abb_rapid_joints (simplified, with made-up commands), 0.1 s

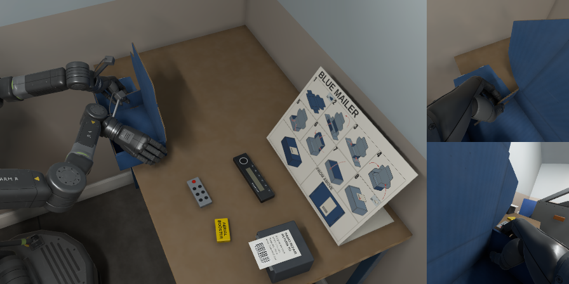R joints 54 11 -80 65 -6 -106 139, 586 -183 897, 53 -30 -79, 11 -90 42, 21, tips 14 28 124, 22 64 126, 4 64 125, -13 65 121, -28 67 109. L joints 40 5 -38 75 0 -81 112, 611 66 906, 37 -46 -81, -46 -85 27, 1, tips 17 -41 123, 20 -57 124, 4 -56 124, -12 -53 121, -28 -56 109. Torso joints 385. Base. Camera 243 -923 1941, 38 50 -78, 80 -60 0
T_ROB_R: MoveAbsJ [53.9,10.7,-79.8,65.1,-5.7,-105.7,139.4], v10, fine, tool0;
T_ROB_R: g_MoveTo 21.2;
T_ROB_R: Set_thumb [14.4,27.8,124.0];
T_ROB_R: Set_index [21.9,64.4,125.5];
T_ROB_R: Set_middle [4.1,63.6,124.8];
T_ROB_R: Set_ring [-12.7,64.6,121.5];
T_ROB_R: Set_little [-27.8,66.5,109.1];
T_ROB_L: MoveAbsJ [40.3,4.9,-38.2,74.9,0.5,-81.0,111.5], v10, fine, tool0;
T_ROB_L: g_MoveTo 0.9;
T_ROB_L: Set_thumb [17.2,-40.6,122.9];
T_ROB_L: Set_index [20.4,-56.6,124.3];
T_ROB_L: Set_middle [4.2,-56.3,123.9];
T_ROB_L: Set_ring [-12.4,-53.3,121.3];
T_ROB_L: Set_little [-27.8,-56.4,109.3];
Set_torso [384.9];
Set_base [0.0,0.0,0.0];

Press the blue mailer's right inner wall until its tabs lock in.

T_ROB_R: MoveAbsJ [53.4,10.4,-80.4,64.4,-6.7,-105.5,140.8], v30, fine, tool0;
T_ROB_R: g_MoveTo 23.3;
T_ROB_R: Set_thumb [13.7,27.3,123.9];
T_ROB_R: Set_index [20.9,66.2,125.5];
T_ROB_R: Set_middle [4.1,66.0,124.8];
T_ROB_R: Set_ring [-12.7,66.5,121.5];
T_ROB_R: Set_little [-27.7,68.4,109.1];
T_ROB_L: MoveAbsJ [40.2,4.8,-38.2,74.5,0.8,-81.1,111.4], v40, fine, tool0;
T_ROB_L: g_MoveTo 1.9;
T_ROB_L: Set_thumb [16.3,-40.6,121.8];
T_ROB_L: Set_index [19.5,-56.7,123.9];
T_ROB_L: Set_middle [4.2,-57.3,123.8];
T_ROB_L: Set_ring [-12.4,-54.4,121.2];
T_ROB_L: Set_little [-27.9,-57.9,109.3];
